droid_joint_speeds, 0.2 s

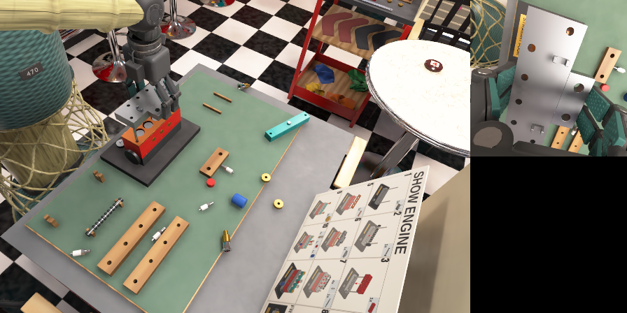R joints 130 19 68 116 122 69 -10, 547 89 193, 0 0 -100, 100 7 0, 86. Torso joints 559. Base. Camera 970 -282 724, -27 54 -80, 82 56 10

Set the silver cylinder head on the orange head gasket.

[-0.01, -0.01, -0.02, 0.03, -0.03, -0.04, 0.03, 0.32, 0.000, 0.000, 0.000, 0.00]
